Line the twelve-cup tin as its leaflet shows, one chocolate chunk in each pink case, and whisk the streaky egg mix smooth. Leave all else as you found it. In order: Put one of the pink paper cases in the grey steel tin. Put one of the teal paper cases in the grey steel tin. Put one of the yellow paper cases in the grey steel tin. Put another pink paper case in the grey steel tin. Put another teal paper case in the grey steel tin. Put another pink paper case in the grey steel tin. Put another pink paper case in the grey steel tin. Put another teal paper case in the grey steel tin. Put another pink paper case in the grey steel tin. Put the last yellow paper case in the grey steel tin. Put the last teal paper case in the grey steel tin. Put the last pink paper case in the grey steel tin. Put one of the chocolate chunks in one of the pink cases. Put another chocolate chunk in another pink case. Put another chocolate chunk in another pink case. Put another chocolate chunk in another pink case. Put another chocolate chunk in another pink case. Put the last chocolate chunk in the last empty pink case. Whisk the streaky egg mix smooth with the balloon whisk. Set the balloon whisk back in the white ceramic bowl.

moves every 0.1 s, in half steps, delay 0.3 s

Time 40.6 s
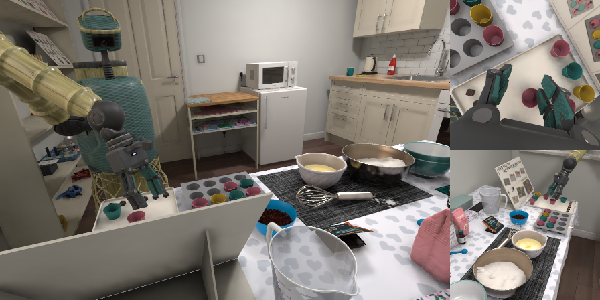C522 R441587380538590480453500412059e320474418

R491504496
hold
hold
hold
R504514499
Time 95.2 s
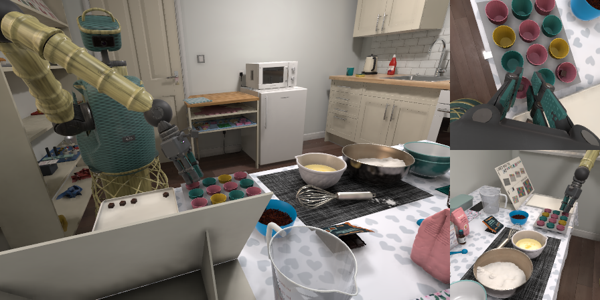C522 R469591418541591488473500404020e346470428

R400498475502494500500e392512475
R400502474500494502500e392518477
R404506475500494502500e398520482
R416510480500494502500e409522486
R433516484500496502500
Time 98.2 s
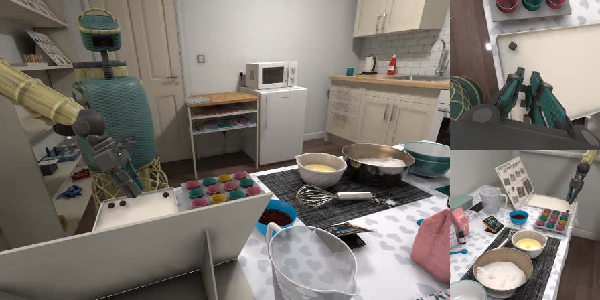C522 R424593406542591493483500401014e299476417

R599494504e594502497
R602498506e594506499
R602498506e592512500
R602498506e591514502
R602498506498502498500e589516504
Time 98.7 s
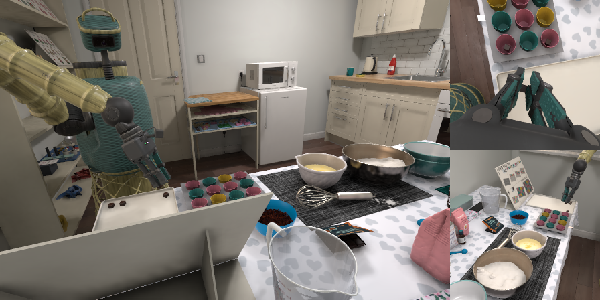C522 R448587407541591493484500401014e317475417

R600498506
R592500506
R577502503
R558504503
R539506501
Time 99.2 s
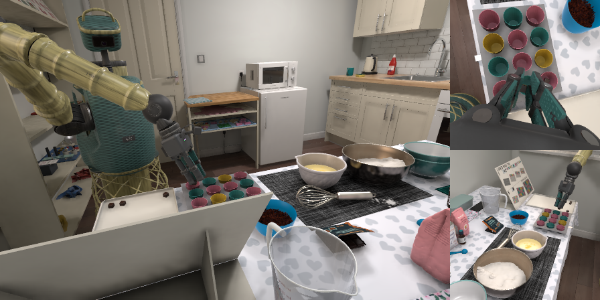C522 R475587409541591493483500402014e342479418

R525506501
R513506501
R504502499
hold
hold
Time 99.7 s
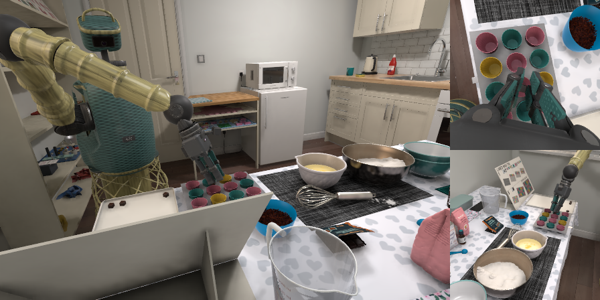C522 R488588410541591493483500402014e355483420

hold
R502512500
R502524500e506514490
R502528500e506516490
R502524500500500500505e507510496
R500512500e506504499
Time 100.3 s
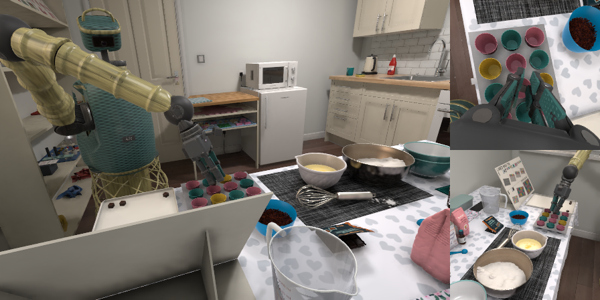C522 R488589409541591492483500402014e356484420

R500504500
hold
R498498502
R494486501
R481472498500498500500
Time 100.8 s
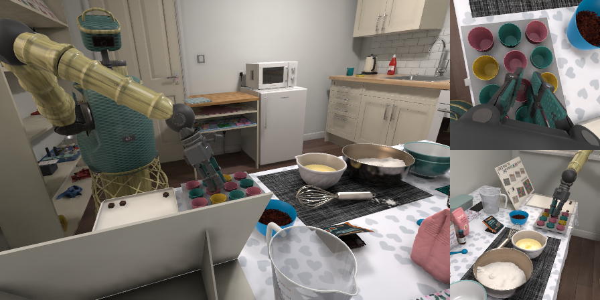C522 R488594409541591492483500402019e358486419

R452468497
R425474494500496500509
R406486495e408482484
R398496492502496500500e399488482
R391502492502494500500e398490486
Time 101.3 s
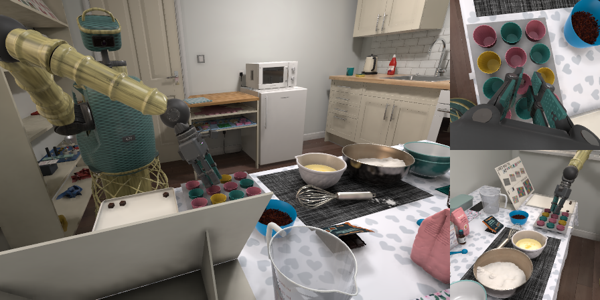C522 R483590409541591493483500401020e351483419

R393500491e397494489
R394500493500496502500e395498489
R394500493500494502500e395504491
R394498493500494502500e392508496
R394500493e391514498
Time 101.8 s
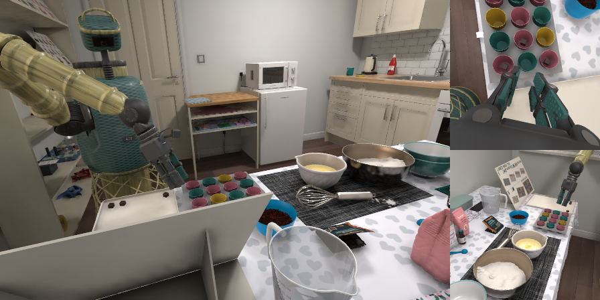C522 R455588407543590494487500401029e324479415

R400504492500496502500e397518499
R410510494
R429518496502498502500
R450520497500498502500
R470520496500498502500
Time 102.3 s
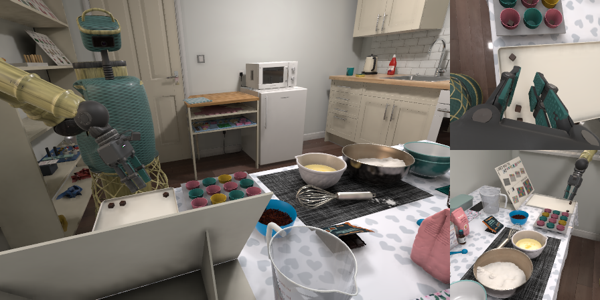C522 R426588404543590496492499400029e294481414

R485514499
R494508499
hold
R500500502
hold
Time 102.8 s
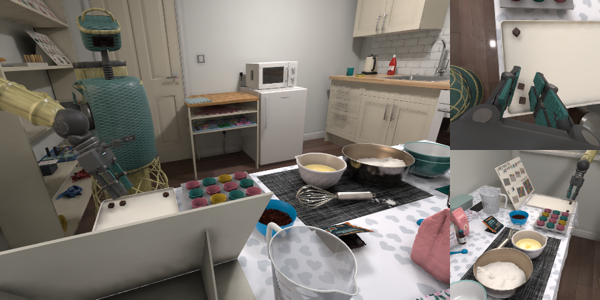C522 R414593403543590497494500400029e283485414

R500500500
hold
R504506501
R511520502
R511530502e523506491
R504532501e516508490
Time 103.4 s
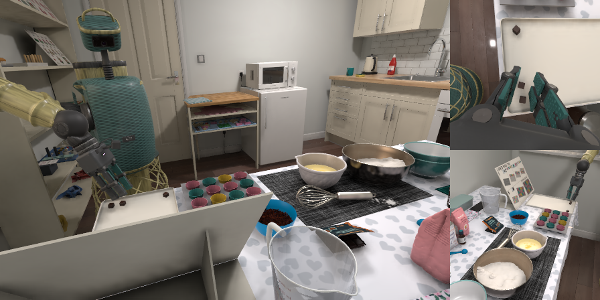C522 R413593403542591497494500400029e283485414

R500522502e511504493
R500508502e505500497
Re502500500
hold
R500500500500500500483
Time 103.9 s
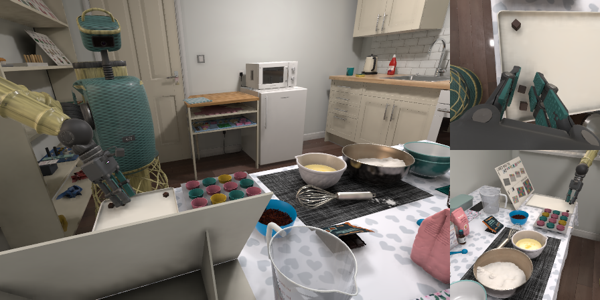C522 R415600403542591497494500400029e287486412

hold
hold
hold
R502490502
R504470501
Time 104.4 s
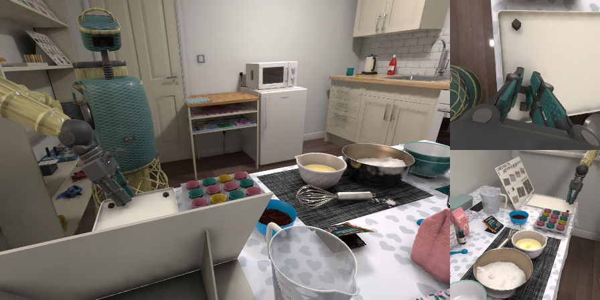C522 R415600404542591497494500400015e287486412

R519454502
R540444505e518484508
R565454508e550482503
R591474510e584484497
R605490511e604488497
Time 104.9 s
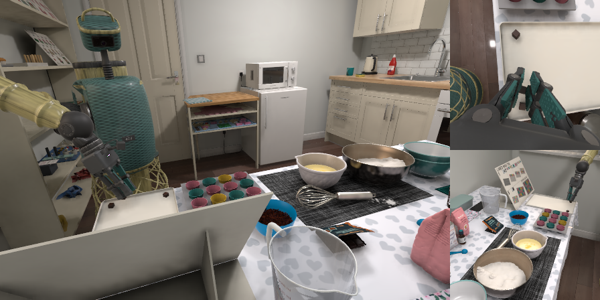C522 R418593404542591497493500400015e287484413

R611496512e610492498
R612496514e609498500
R612498514498502498500e607502502
R609500512
R611498512
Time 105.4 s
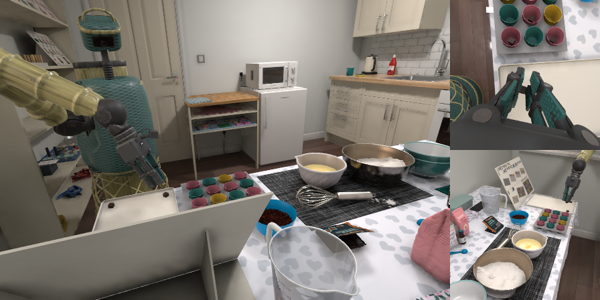C522 R444587407541591498494500400015e310480413

R611498512
R611498512e596522509
R607500513
R605500511
R592502510
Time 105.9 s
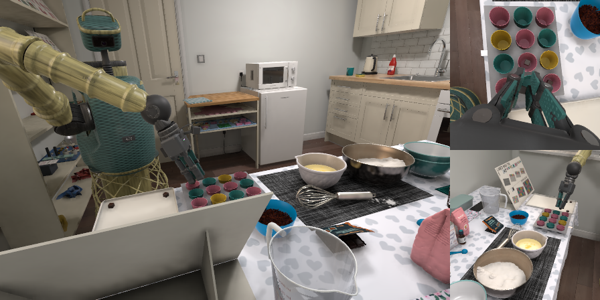C522 R475587411541591497493500400015e339482415

R572504508
R546506504
R527506500e522516499
R515506501
R506502499
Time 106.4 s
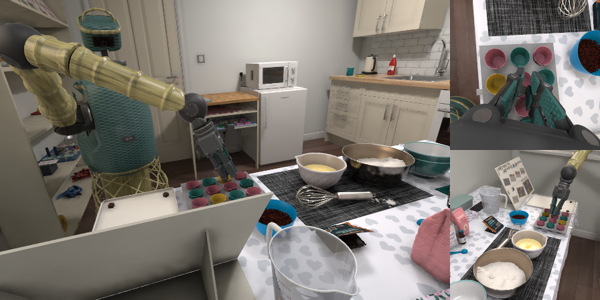C522 R499588414541591497493500400015e362489419

hold
hold
hold
R500512500
R502522500
R502526500
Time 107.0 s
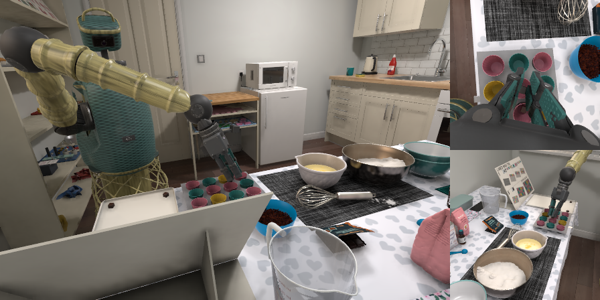C522 R502589414542591497493500400015e366491419

R500522500500500500510
R500512500500500500505
R500504500
hold
R498498500
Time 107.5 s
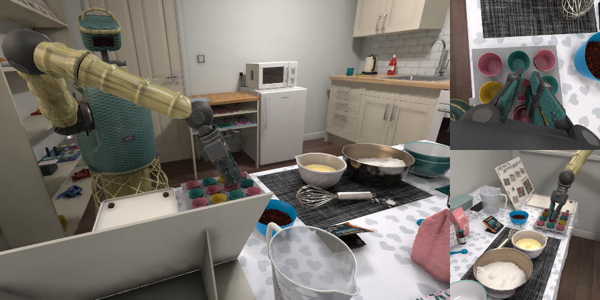C522 R502594414542591497493500400015e367493419

R494486499
R481472498
R454468494500498500500
R426476490500498500509e426476482
R407488488500498500500
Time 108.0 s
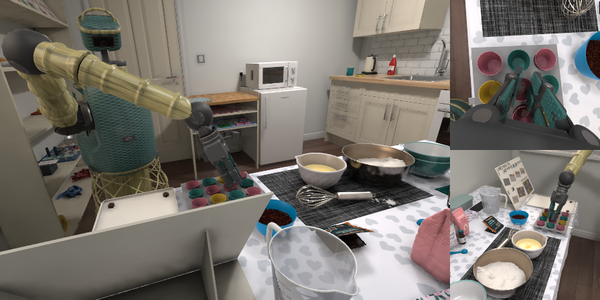C522 R502593414542591497493500400020e367493419

R399498488500496500500
R397498489
R395498487502496502500e401492477
R395500487502496502500e396500476
R396502487500496502500e398500484
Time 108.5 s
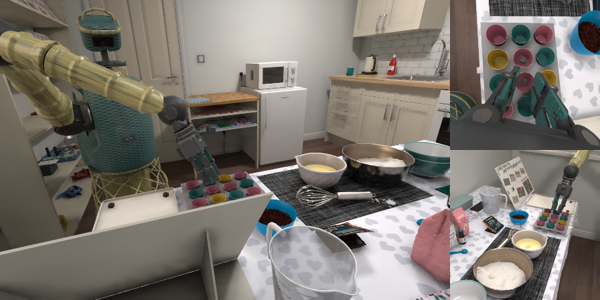C522 R481588411543590497495499400029e347485415

R397500489500496502500
R397498489500496502500
R395500487500496502500
R396500487500496502500e390516494
R396500487500496502500
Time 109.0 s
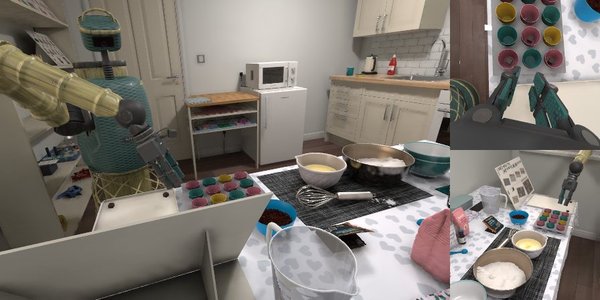C522 R452588407543590499498500400029e319483411

R396502487502496502500
R403504489502496500500
R413510489e407530505
R432516491500498502500e431528503
R452520495e457522501
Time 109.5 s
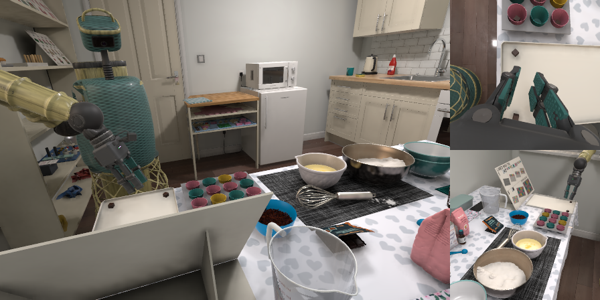C522 R423588403543590501502500400029e289487411

R472518496e477514499
R487514499e491508498
R494508499
hold
hold
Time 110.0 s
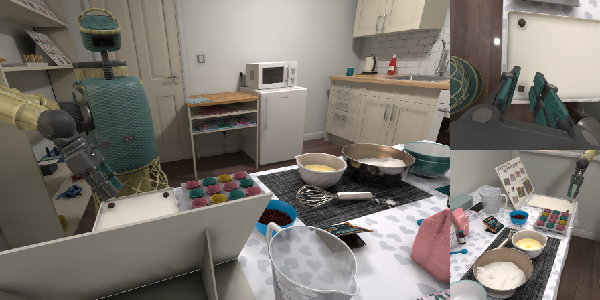C522 R407592401543590502503500400029e271493412

R502500500
hold
hold
R504514501
R506528501
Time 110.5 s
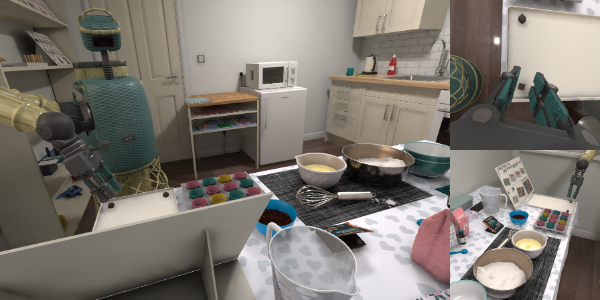C522 R406593401542591502503500400029e271494412

R506532501
R502526500
R500514500
hold
R500500502
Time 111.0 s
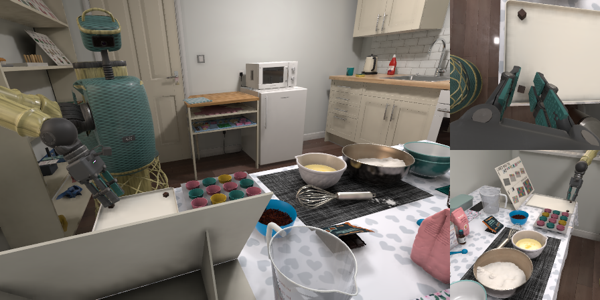C522 R407598401542591502503500400029e274494410

R500500502500500500483
hold
hold
hold
R502496500
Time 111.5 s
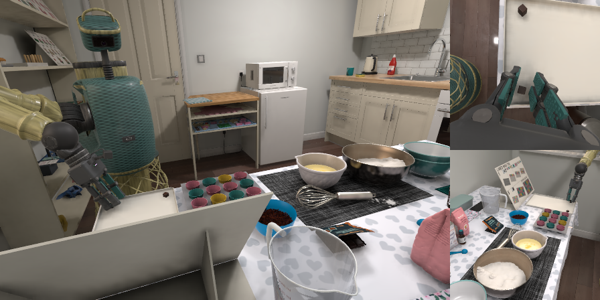C522 R407600401542591502503500400028e275495410

R504480499
R509460502e495492507
R529448502e513486505
R552448503e539476501
R580466502e574474493
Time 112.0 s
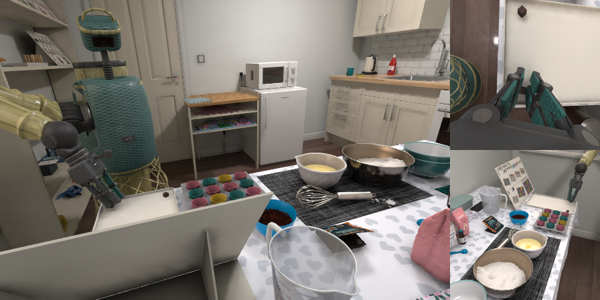C522 R407599401542591502503500400015e274494410

R601484502e602478489
R609494502498500500500e612484489
R612496503e613490491
R613498503e613494493
R613500503e610500496
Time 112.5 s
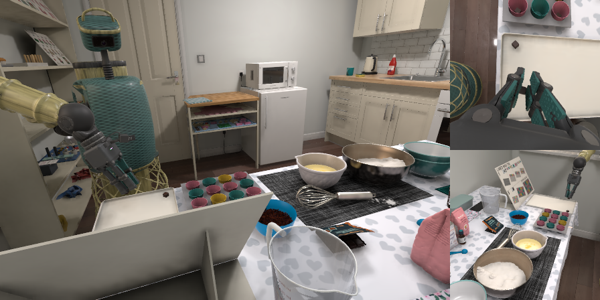C522 R424588401542591502503501400015e289488410

R613498503e606506498
R612498503e605510501
R611498501e603514503
R613498501e602518508
R613500501e601522510
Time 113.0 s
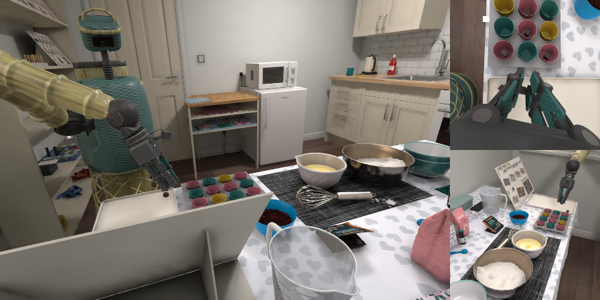C522 R455587402541591502504500400015e320488408

R613500503e602526514
R613498503e600530516
R611498501e599534519
R607498502e595536521
R601500502e590536525
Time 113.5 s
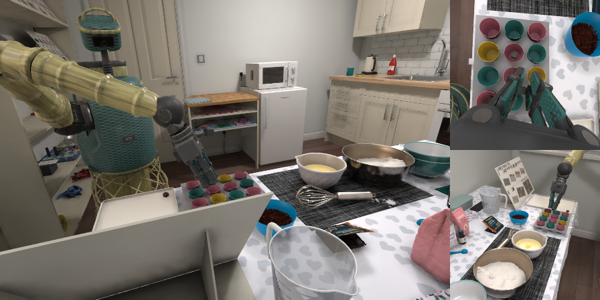C522 R486587403541591502504500400015e349493410

R582504502e573532522
R562506500e553528517
R538508497
R522506497
R510502500
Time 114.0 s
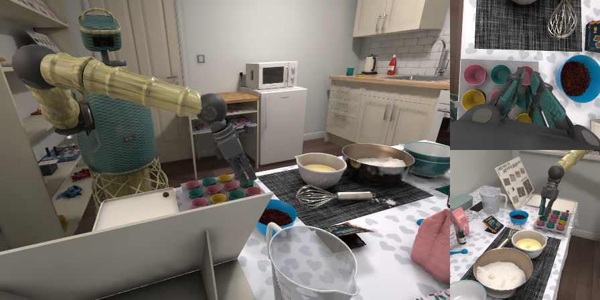C522 R514587405541591502504501400015e374503416

hold
hold
R500500498
hold
R500500500
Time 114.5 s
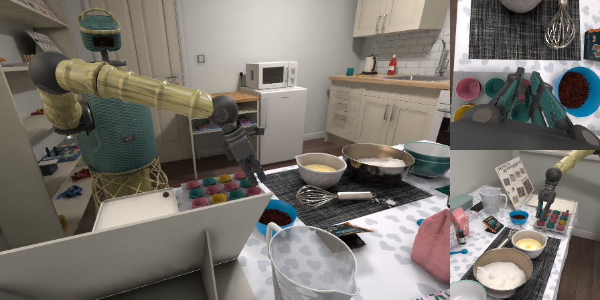C522 R520589405542591502503500400015e380507418

R500506500
R500516498
R502524498
R502524500
R500518500500500500505
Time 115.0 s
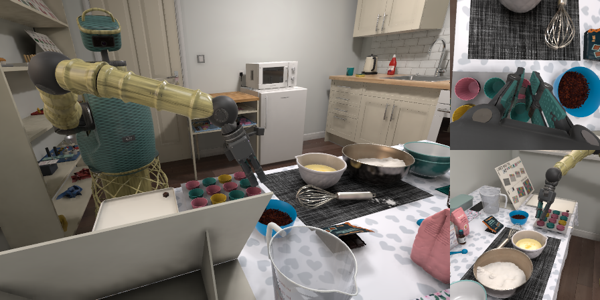C522 R520589404542591501503500400015e380507418

hold
hold
hold
R496492501500502500500
R488478503
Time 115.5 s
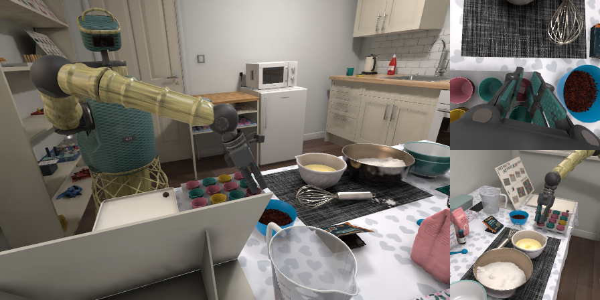C522 R520594404542591502503500400020e381509417

R468470505500506500500
R438472508500514500500e446442498
R412482510500520500509e428430500
R398492511500522500500e424424507
R394498512500522502500
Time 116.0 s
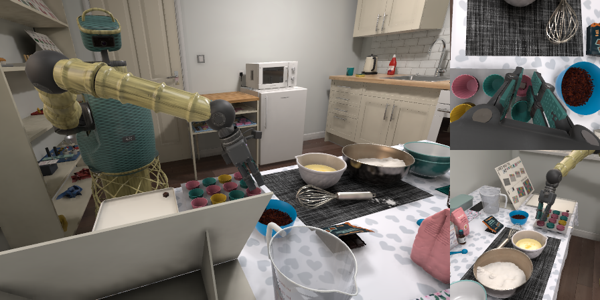C522 R517590404542591500501500400020e377504418

R394498512500522502500
R394500512500522502500
R392500512500524502500e438430535
R394500514500524502500e443432540
R394500514500522502500e449432548
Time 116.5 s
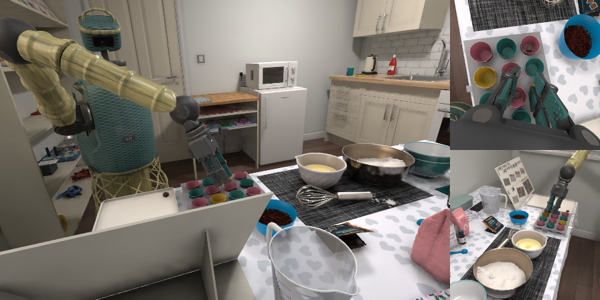C522 R490588407542590492481500402029e358483421

R398500513500522502500
R402506512501520504500
R418512510501516504500
R440518507500510502500
R462520505500506502500
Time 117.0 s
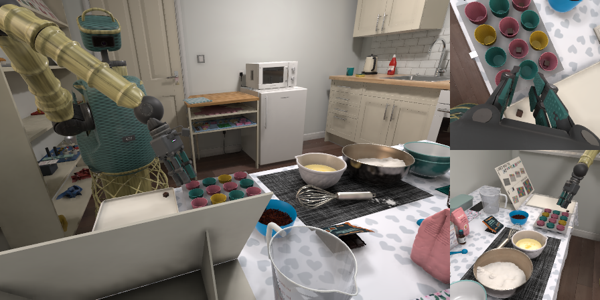C522 R461588411540590483460500408029e343464434

R480518502e504496507
R490512500e502502500
R496506501e502502500
Re502500500
hold
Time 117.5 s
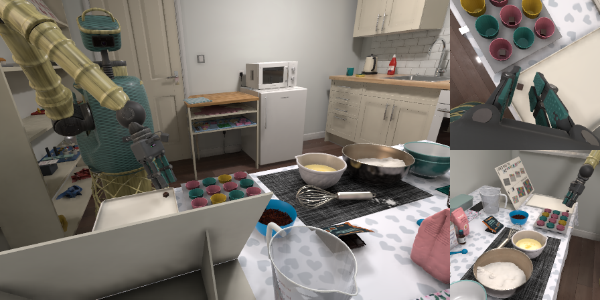C522 R446592413537591480452500412029e340456442

hold
hold
R504504501500494500500
R509508502500488500500
R509514502500486500500
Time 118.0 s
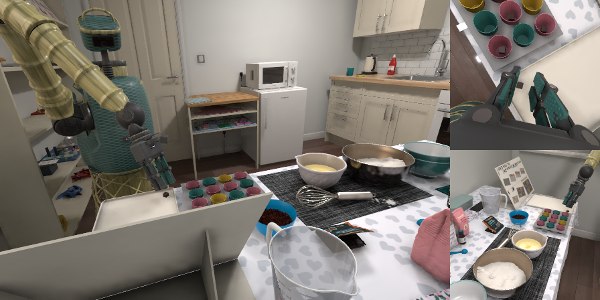C522 R446593413537591480452500412029e340457442

R509518502500486500500
R505524503500490500500e505520476
R502528502e514512491
R500518500
hold
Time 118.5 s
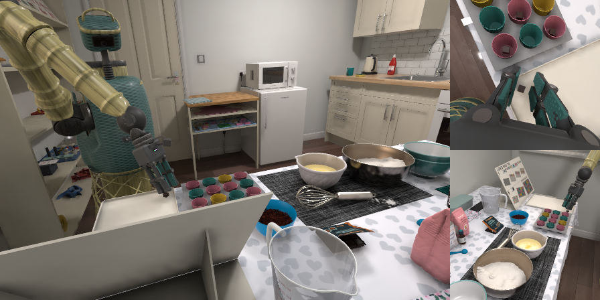C522 R448597413539591484462500408029e339461436

hold
R500500500500500500483
hold
hold
hold
